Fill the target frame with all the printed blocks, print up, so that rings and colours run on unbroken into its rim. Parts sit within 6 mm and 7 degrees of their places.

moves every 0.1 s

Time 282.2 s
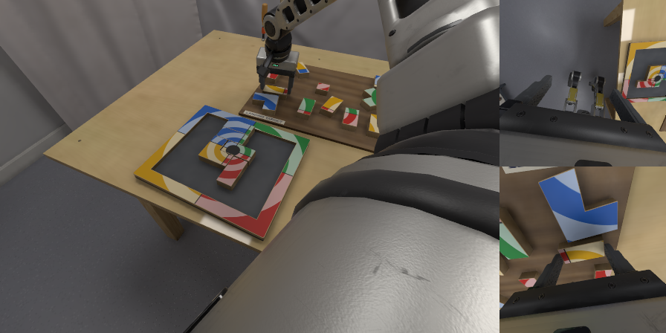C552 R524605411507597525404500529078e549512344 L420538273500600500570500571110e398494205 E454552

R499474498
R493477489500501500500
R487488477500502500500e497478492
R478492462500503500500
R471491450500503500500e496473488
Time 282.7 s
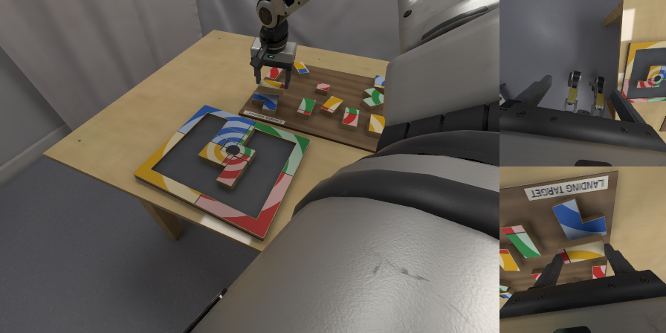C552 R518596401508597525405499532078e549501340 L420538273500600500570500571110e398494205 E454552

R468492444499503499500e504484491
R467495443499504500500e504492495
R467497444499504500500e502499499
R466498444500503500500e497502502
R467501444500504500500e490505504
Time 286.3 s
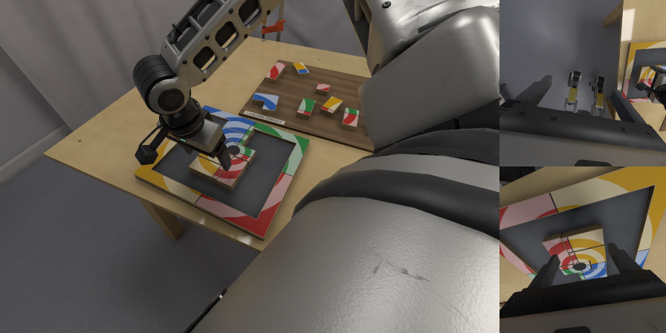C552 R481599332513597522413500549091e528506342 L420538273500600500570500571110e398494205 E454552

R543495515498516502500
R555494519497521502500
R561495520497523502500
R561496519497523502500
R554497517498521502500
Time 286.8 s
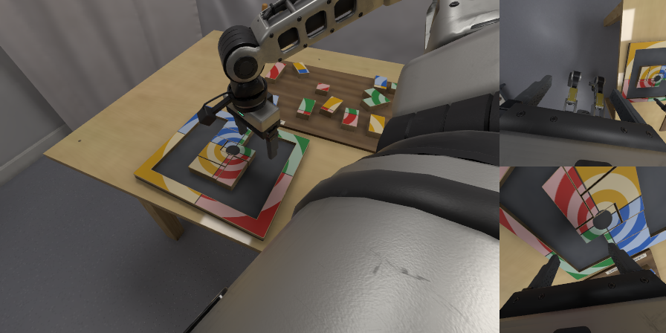C552 R507596340514598513435499576091e564511340 L420538273500600500570500571110e398494205 E454552

R546498515498518502500
R542499514499516501500
R539500513499515501500e546572470
R539501512499515501500e535569466
R541501513499515501500e524555465
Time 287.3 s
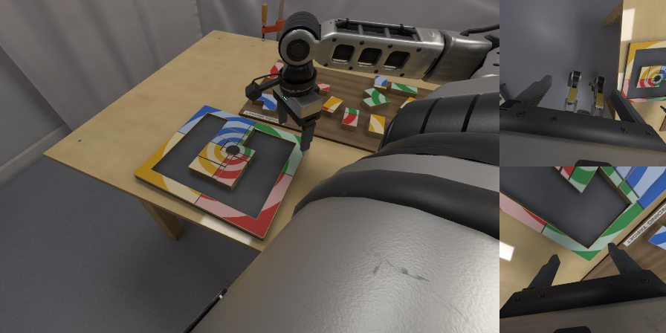C552 R528596347512599506460499592091e592543325 L420538273500600500570500571110e398494205 E454552

R548501516499518501500e520541463
R556502520499521502500e519530461
R562504521500523503500e516525461
R564504522500524503500e511521466
R563504522500524503500e507515474
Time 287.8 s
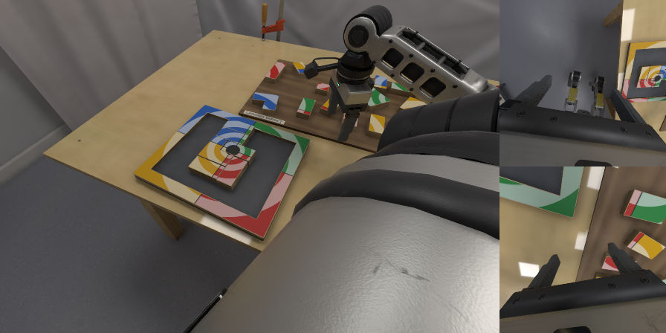C552 R560597358506600500501500600091e601561305 L420538273500600500570500571110e398494205 E454552

R562506522500524502500e505509481
R560507521501523502500e503505487
R557507521502522502500e502502493
R546506517502517502500
R533504512501512501500
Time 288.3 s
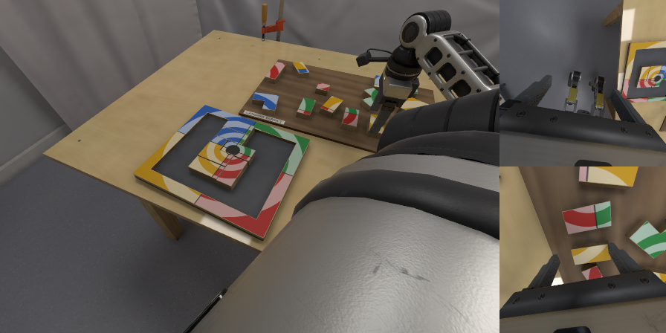C552 R588601367500600500537501593091e602564299 L420538273500600500570500571110e398494205 E454552

R518501507501507500500
hold
hold
hold
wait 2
R502503501500499500500
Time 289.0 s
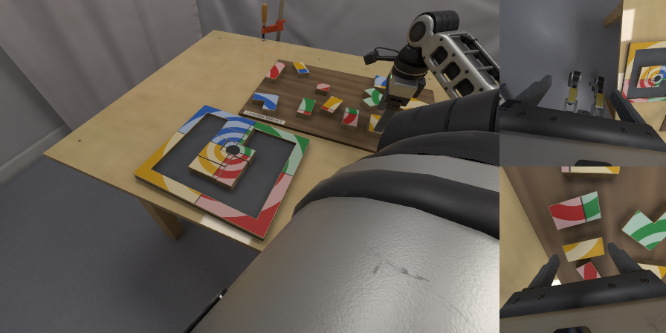C552 R591601368500600500541500591091e602564299 L420538273500600500570500571110e398494205 E454552

R503507502
R502510501
R500511500
R500511500
R500511500
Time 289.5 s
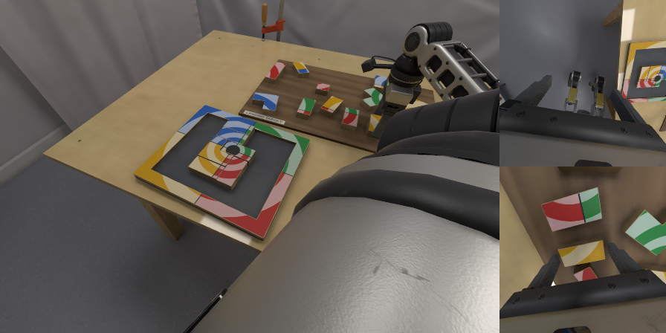C552 R591607369500600500540500592091e601565298 L420538273500600500570500571110e398494205 E454552

R500507500
hold
hold
R500500500500500500460
R500500500500500500460
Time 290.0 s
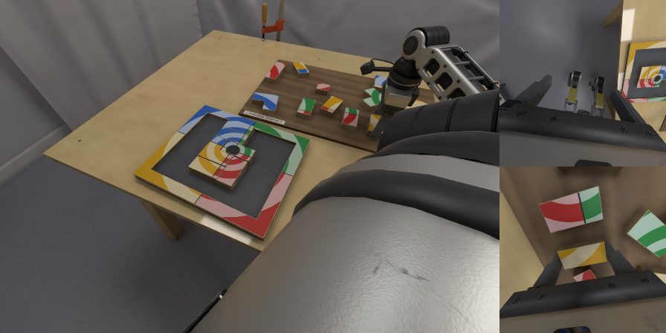C552 R591608369500600500540500592078e601565298 L420538273500600500570500571110e398494205 E454552

R500500500500500500460
R500500500500500500490
R500498500500500500490
R500486500500500500490
R498474500500499500500
R488478498500492500500
R475488495500483500500e502494502
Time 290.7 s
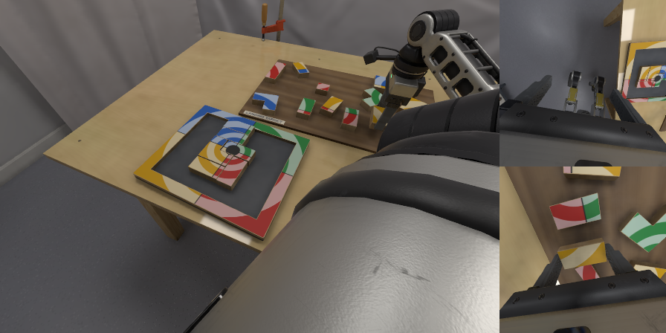C552 R589600368500600500536500593078e602564299 L420538273500600500570500571110e398494205 E454552

R459494491500471500500e502494502
R446493488500462500500e500493507
R440493487499458500500
R439494487499457500500
R439495487500457501500
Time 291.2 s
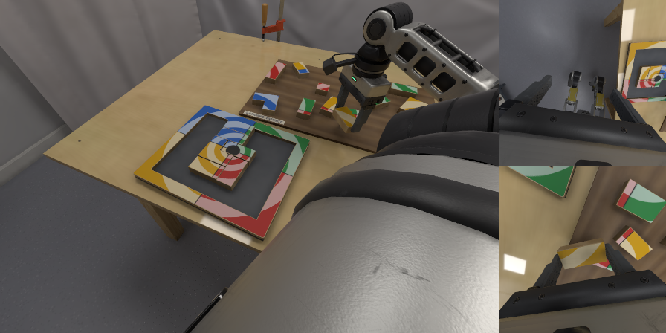C552 R562597363501600500471500596078e601560305 L420538273500600500570500571110e398494205 E454552

R438496487500457501500
R438497487500457501500e489473533
R439498487499457501500
R438498487499457501500
R438499487500457501500
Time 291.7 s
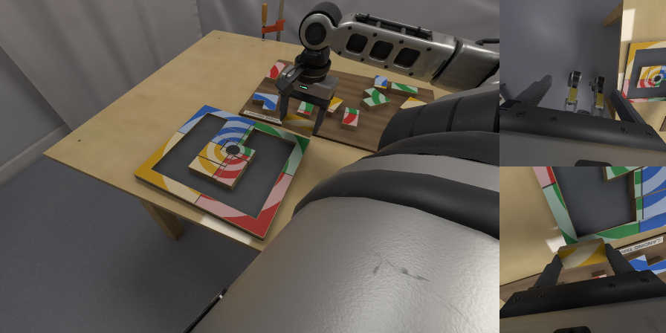C552 R530596355501600500411501546078e594544323 L420538273500600500570500571110e398494205 E454552

R439500487500457501500
R439501488500457501500e445437537
R438502488500457501500e436450531
R437504487500457501500e430458523
R437505487500457501500e425463515
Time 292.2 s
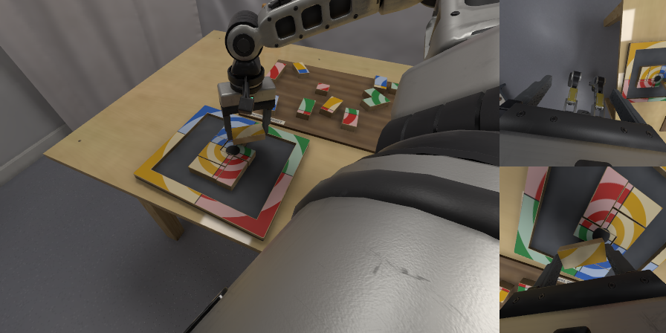C552 R498597348501600500405501469078e563514341 L420538273500600500570500571110e398494205 E454552

R438505488500458501500e427476508
R439505488500459501500
R444506488500462501500
R456505491500470501500
R470503495500480502500
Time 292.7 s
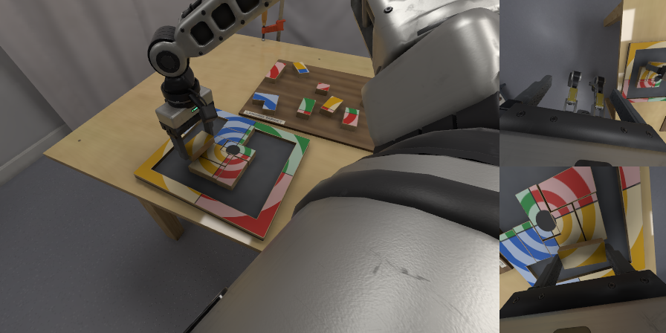C552 R469600342502600500447501415078e531509344 L420538273500600500570500571110e399494205 E454552

R485501498500490502500
R495500500500497501500
R499500500
hold
hold
R500502501
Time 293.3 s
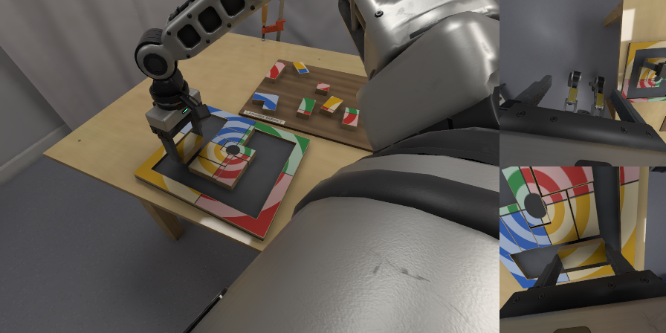C552 R465601341500600500454500411078e528510343 L420538273500600500570500571110e398494205 E454552

R500505501
R500508501
R500509501
R500509500
R500509500e494499499
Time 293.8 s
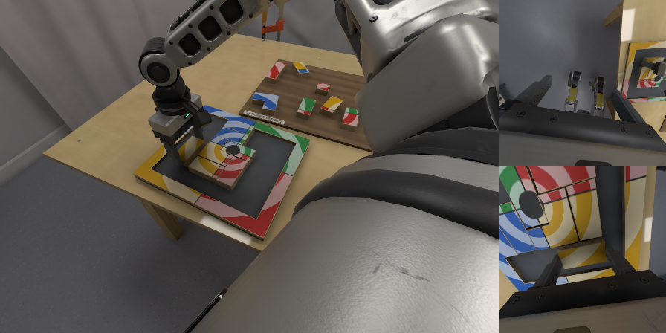C552 R465605342500600500454500411078e527512344 L420538273500600500570500571110e398494205 E454552

R501508500e494497498
R501506499
R501504498
R501502499
hold
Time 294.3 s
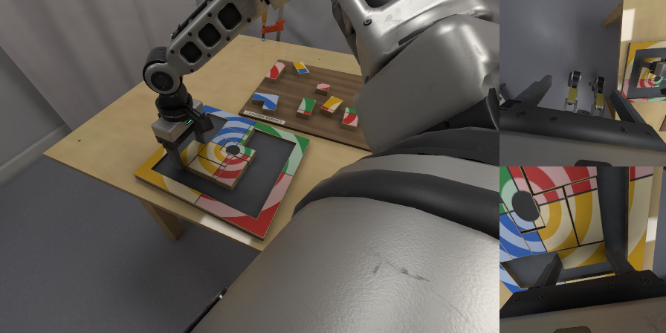C552 R466608341500600500454500411078e525511343 L420538273500600500570500571110e398494205 E454552

hold
hold
R500500500500500500513
hold
hold
hold
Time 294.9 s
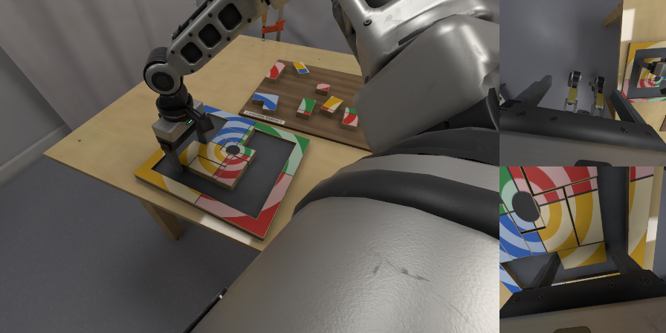C552 R466608341500600500454500411091e525511343 L420538273500600500570500571110e398494205 E454552

R500491500
R500476500
R505472503500498499500
R516483509499495497500
R531494517498491495500
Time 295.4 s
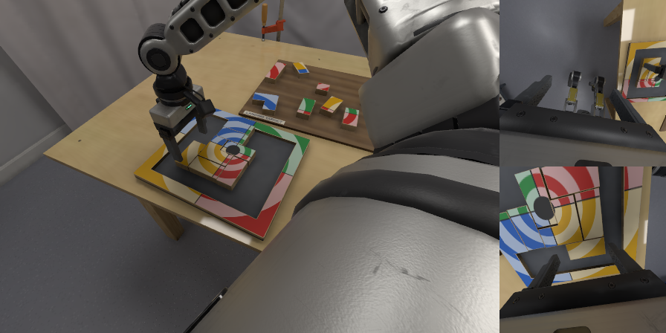C552 R469599343502600500457500410091e530507343 L420538273500600500570500571110e398494205 E454552

R546496525497487493500
R556496529497484491500
R558496530497483490500
R558497531498483490500
R558497532499483490500
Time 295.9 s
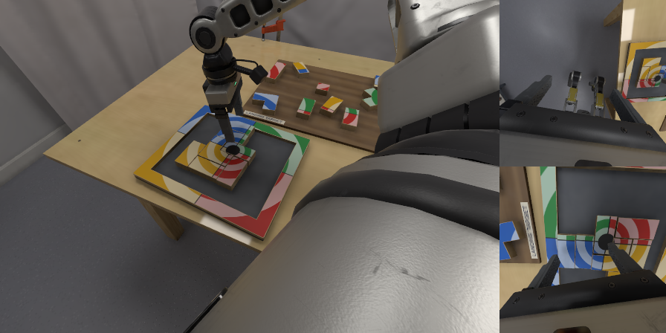C552 R497597358517598497484500401091e549509343 L420538273500600500570500571110e398494205 E454552

R558497532500482490500
R558498532500482489500
R558498533501483489500
R557498534502483490500
R557498534503483490500
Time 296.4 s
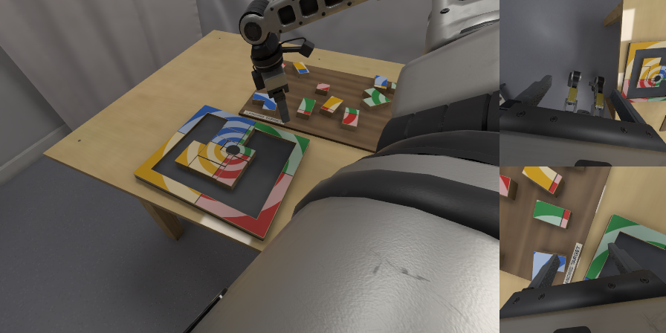C552 R527596374534594505516500401091e566513340 L420538273500600500570500571110e398494205 E454552

R558499534503483490500
R558499534504483490500
R558499534504483490500e533524486
R554500533505484491500e532532485
R546501530505486492500e532546482
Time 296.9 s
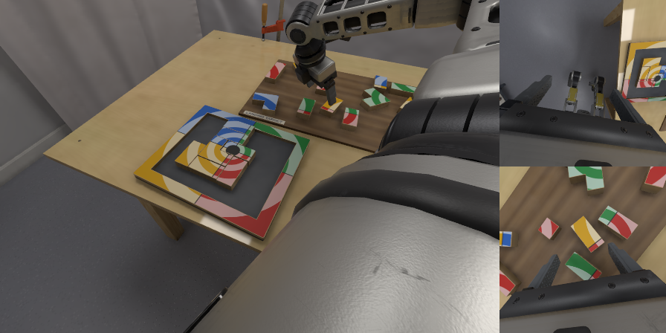C552 R557596392544587522545500411091e583524333 L420538273500600500570500571110e398494205 E454552

R540501527505487493500e526561480
R544501528505486493500e520562477
R552501531506485492500e516545476
R557501534507484491500
R557501535508483491500
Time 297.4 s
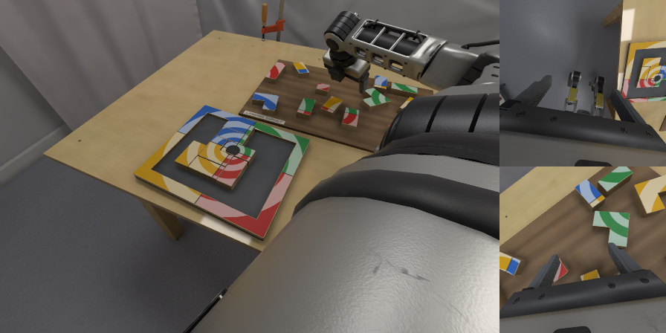C552 R582597407545579542568500426091e593550322 L420538273500600500570500571110e398494205 E454552

R557502535509482492500
R556502535509482493500
R553502534509483494500
R549502533509484495500
R540501527507487496500
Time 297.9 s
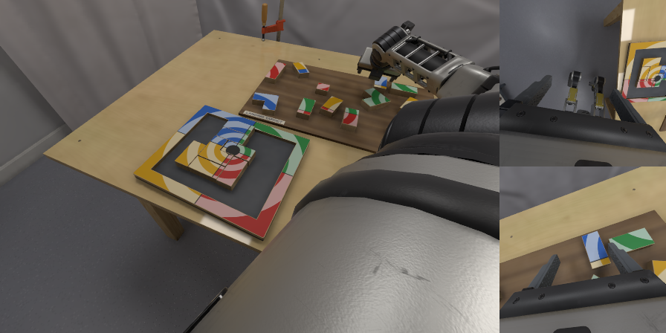C552 R610599424537567565587500451091e595554317 L420538273500600500570500571110e398494205 E454552

R529499519506491497500
R516498511504495498500
R507498505
hold
R500499500501500500500
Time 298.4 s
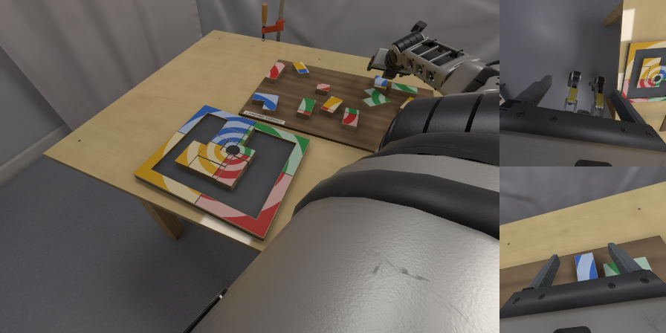C552 R618599430533563571591500459091e594553320 L420538273500600500570500571110e398494205 E454552

hold
hold
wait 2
R500500501500500500460
hold
hold
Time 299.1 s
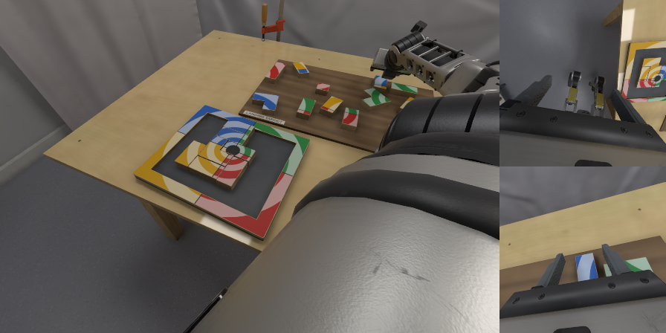C552 R618599430532562571591500459055e594553320 L420538273500600500570500571110e398494205 E454552

hold
R500502500
R500508500
R500512501500499500500
R500512501
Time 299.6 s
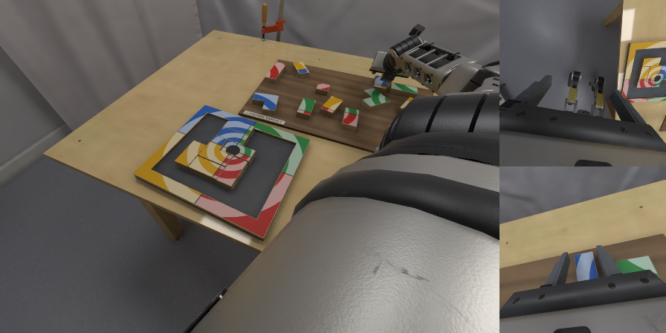C552 R618602430532562572591500459051e593553320 L420538273500600500570500571110e398494205 E454552

R500509500
hold
hold
hold
R499500500500500500460
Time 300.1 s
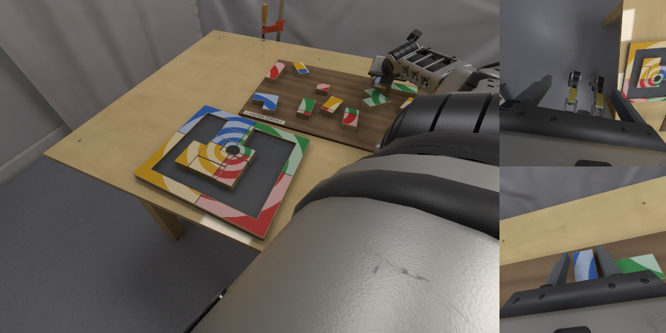C552 R618604430532562572591500459051e593554321 L420538273500600500570500571110e398494205 E454552

R499500500500500500460
R500500500500500500461
hold
R500496500
R500483500
R497474499
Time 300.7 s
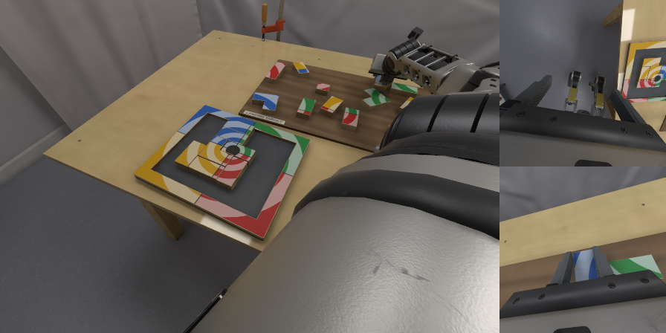C552 R618603430532562572591500459038e593553320 L420538273500600500570500571110e398494205 E454552

R486481495
R474492489
R460496483500499500500
R449494479
R444494477500499500500
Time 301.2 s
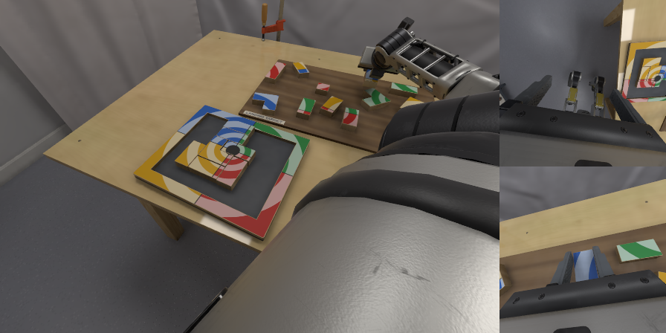C552 R601595423531562572592500460038e598556313 L420538273500600500570500571110e398494205 E454552

R443495476
R443496476499498501500
R443497477
R442497477
R442497477500499500500
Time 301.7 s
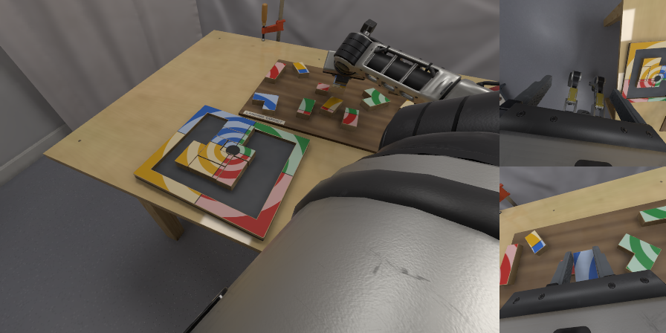C552 R574593412530562573593500462038e597558312 L420538273500600500570500571110e398494205 E454552

R442498477500498500500
R447498479
R461499484
R474500489
R480500492499499500500e493482514
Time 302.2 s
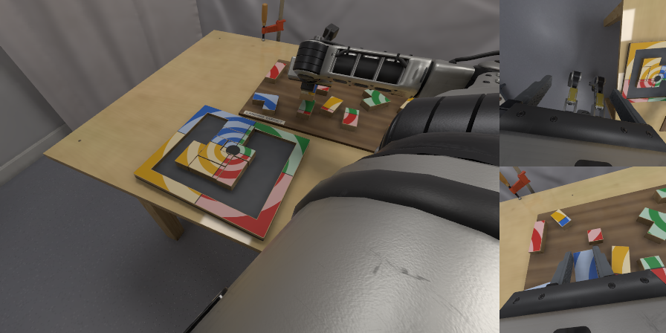C552 R548591401529562573593500464038e593550322 L420538273500600500570500571110e398494205 E454552

R481499493e492477515
R480500492e490475516
R482500492e490488512
R481499492e491519504
R477500491e489539500
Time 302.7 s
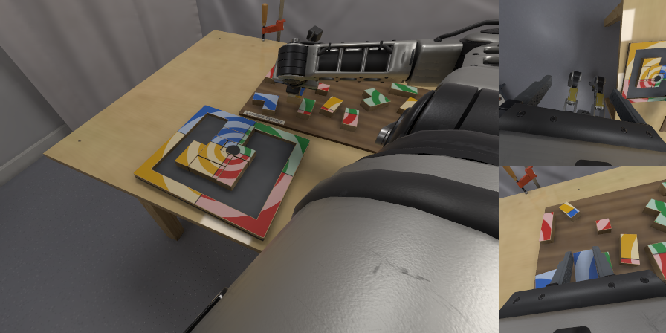C552 R538591397528562573593500464038e588546328 L420538273500600500570500571110e398494205 E454552

R476501490500499500500e486541499
R476500490e484533501
R471500488500499500500e477531503
R458500483e464536506
R447500478500499500500
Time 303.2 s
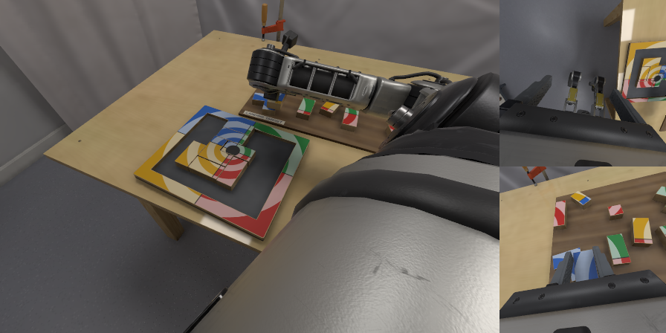C552 R522591390527562573594500465038e576565330 L420538273500600500570500571110e398494205 E454552

R443500476
R450500479500499500500
R466500486
R480500492500499500500
R485501494e485508498
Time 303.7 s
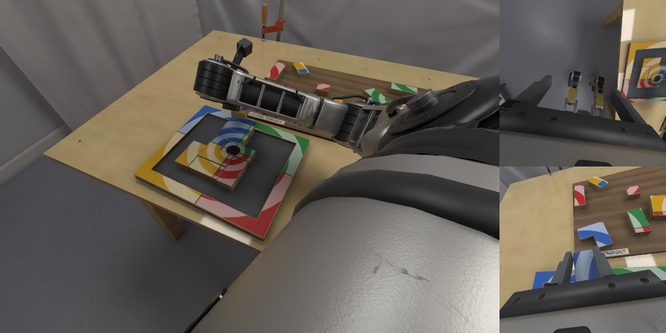C552 R500591381526562574594500467038e554576332 L420538273500600500570500571110e398494205 E454552

R485501494e484510496
R483501493500499501500e482512495
R480499493501498501500e471530479
R476500490500499500500e457540465
R464504483e447530466
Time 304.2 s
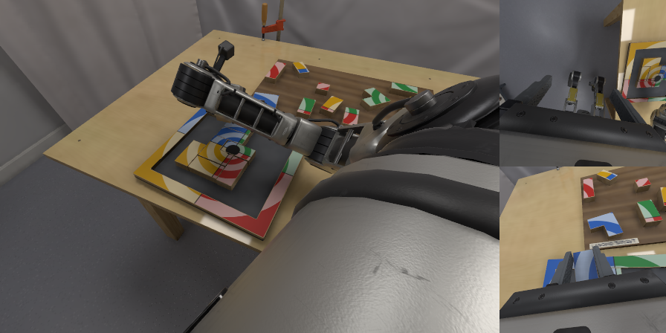C552 R489591377524563574595501469038e540588324 L420538273500600500570500571110e398494205 E454552

R451504478e444515474
R444503476501499500500e445506479
R444503476e447503474
R447503478500498500500e448501467
R454503480e455498466
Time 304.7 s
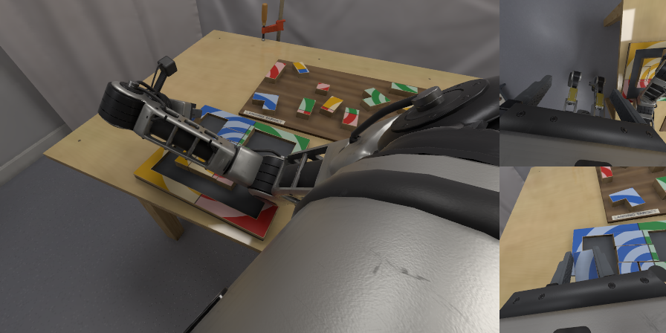C552 R462593365524562574595500469038e511592309 L420538273500600500570500571110e398494205 E454552

R466502485e468497473
R480501491e482498483
R492501497e493499492
R498500500
hold
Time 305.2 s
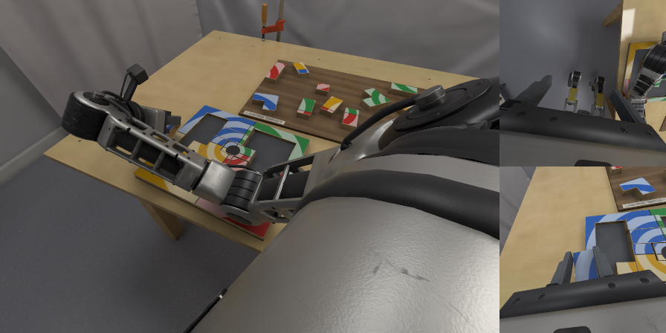C552 R452594361524562575595500470038e501591301 L420538273500600500570500571110e398494205 E454552

hold
B499500496
B498500483
R501500500 B495500464
R502500501 L501500501 B494500451
B493500448
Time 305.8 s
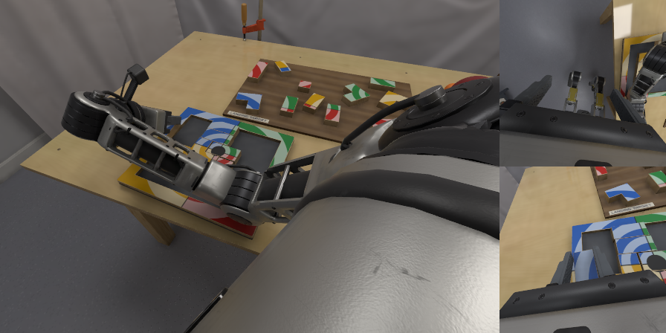C552 R452594361524562575595500470038e501591301 L420538273500600500570500571110e398494205 E454552

B494500456
B496500472
R499500499
R498500499 L499500499
hold
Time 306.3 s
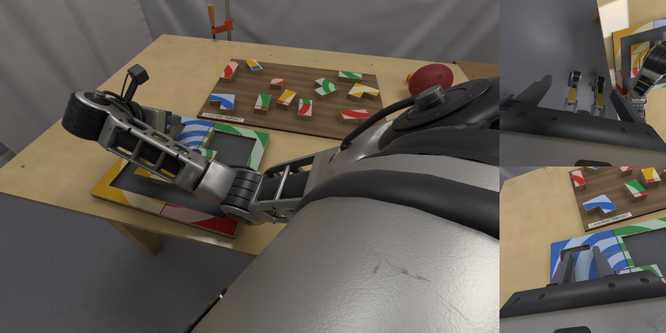C552 R452594361523562575595500470038e501591301 L420538273500600500570500571110e398494205 E454552

hold
hold
R498507501e499502494
R497512502e498504488
R498510502e498503490
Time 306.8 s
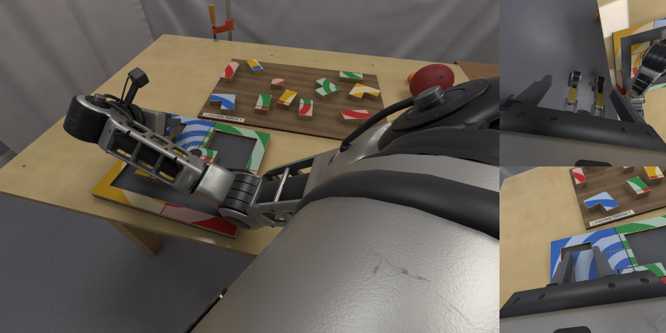C552 R451596361524562575595500470038e501592299 L420538273500600500570500571110e398494205 E454552

R499503501
hold
hold
hold
R500502500501499500500
R500505500
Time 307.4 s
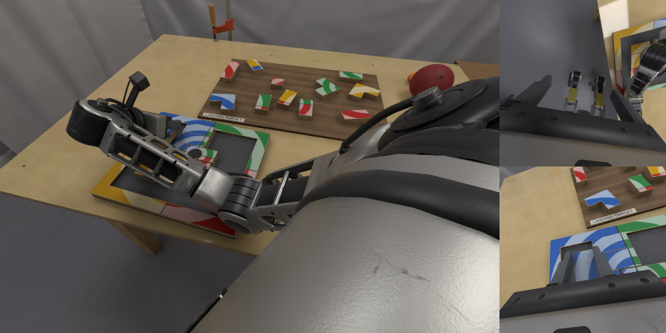C552 R451598362523562575596500471038e501592298 L420538273500600500570500571110e398494205 E454552

R500507500
R500508500
R500510500
R500510500
R500506499
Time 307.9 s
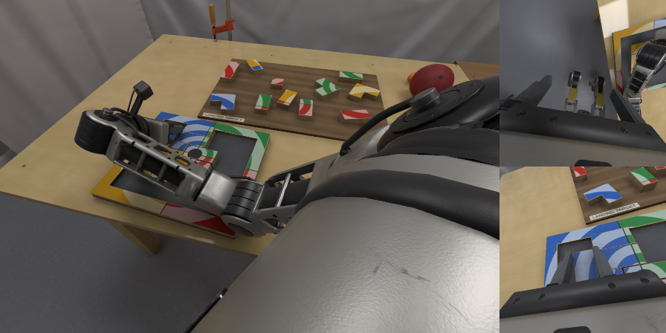C552 R451602362523562575596500471038e502593297 L420538273500600500570500571110e398494205 E454552

R501502497
hold
hold
hold
R500500500500500500513
hold
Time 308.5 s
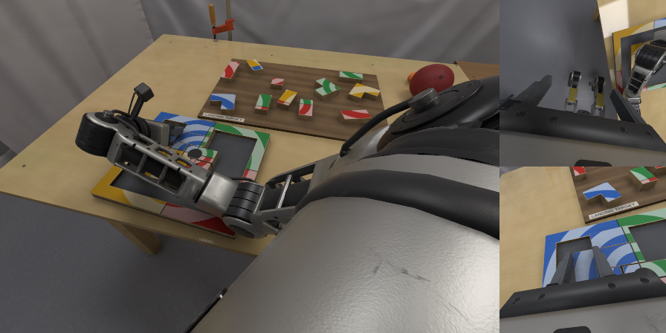C552 R451603361523562575596500471049e502594297 L420538273500600500570500571110e398494205 E454552

hold
hold
R500493500
R500480500
R500468500
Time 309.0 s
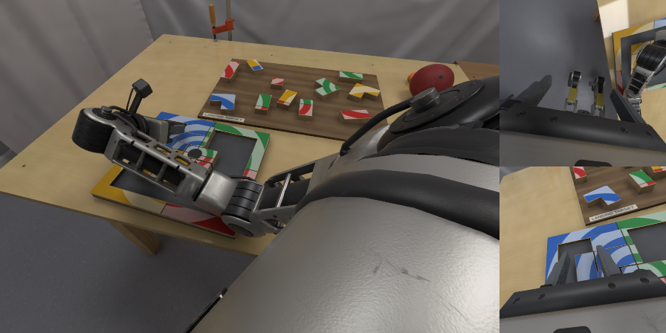C552 R451599361523562575596500471051e501593297 L420538273500600500570500571110e398494205 E454552

R500461500e485489502
R500467500e484491497
R500483500e491495496
hold
hold
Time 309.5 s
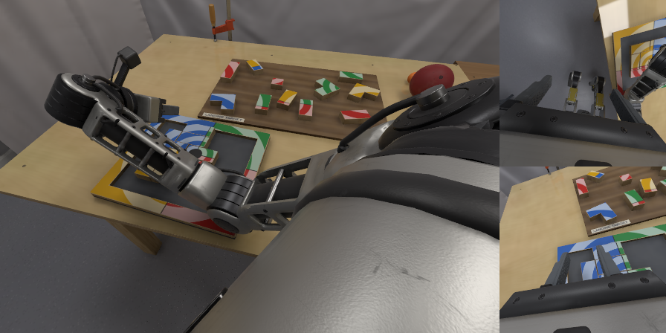C552 R451586361523562575596500471051e496589297 L420538273500600500570500571110e398494205 E454552

hold
hold
R498500501500499500500
R495498503500497500500e501498507
R491497506501495499500e502496513
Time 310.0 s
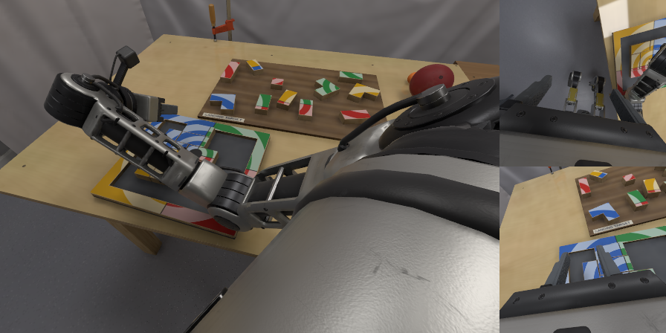C552 R450586362521561576596500474051e497589298 L420539273500600500570500571110e398494205 E454552

R488496508502494499500e503495516
R485495510502492499500e504493519
R484495512501490498500e505491523
R485497515501489497500e507488527
R486499517501489495500e509486530
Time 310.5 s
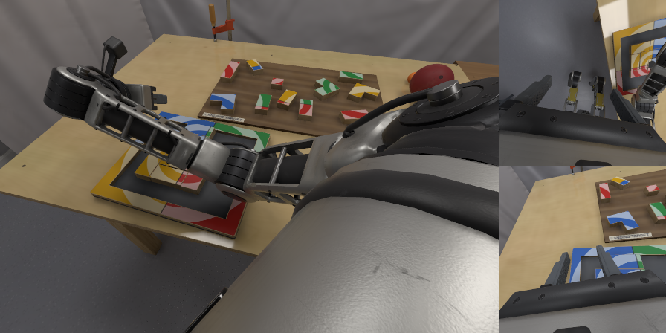C552 R442584368511558581599496490051e499585309 L420538273500600500570500571110e398494205 E454552

R490501520500490494500e511482532
R495503523499491493500e513479534
R502505528497492493500e516476535
R511508532495495492500e519474535
R521509536494498491500e522470535
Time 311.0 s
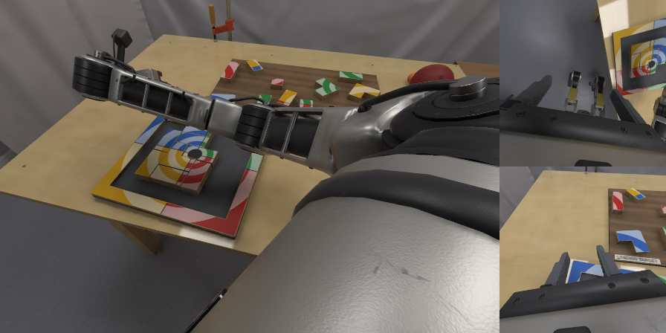C552 R443587383509561579598482503051e506573327 L420539273500600500570500571110e398494205 E454552

R532510539493501491500e525468533
R544509542491504492500e529467530
R555508543489508494500e532466527
R565507542487512496500e534465524
R574505539487515498500e537466520
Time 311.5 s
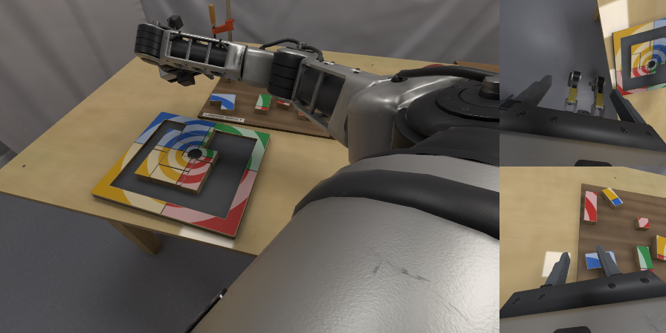C552 R471591405527572564595470494051e522555342 L420539273500600500570500571110e398494205 E454552

R580502534487518501500e539466516
R584500527486521504500e540468511
R584499520487523507500e540470507
R582499513488524510500e541473503
R579499506489525512500e541478499
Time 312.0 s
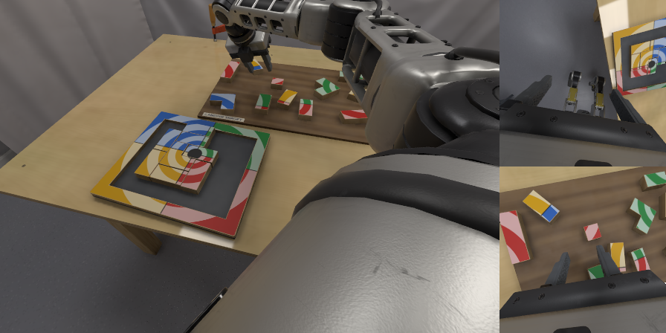C552 R516591417537587532590476463051e544539348 L420538273500600500570500571110e398494205 E454552

R574499501490524513500e539482497
R567500497491524514500e536486494
R559501494493523515500e534489492 Le500500500
R551501492494521515500e530491490
R545502491495520514500e527496490
